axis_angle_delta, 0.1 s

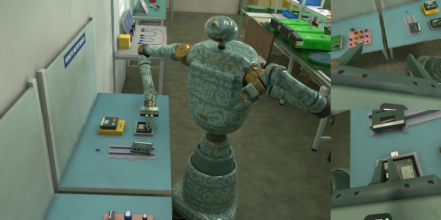R 313 -273 792, 52 52 -68, 71 -70 1, 11. L 407 303 1200, 51 -54 -67, -85 -44 -30, 110. Base. Camera 1420 914 1774, -64 -61 -47, -71 70 5

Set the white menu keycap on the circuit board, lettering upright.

right position: 0.0 -0.1 -0.1; rotation: -0.50 0.86 -0.08 0.6; gripper: 0.7
left position: 0.0 0.0 0.0
base: 0.0 0.0 0.0
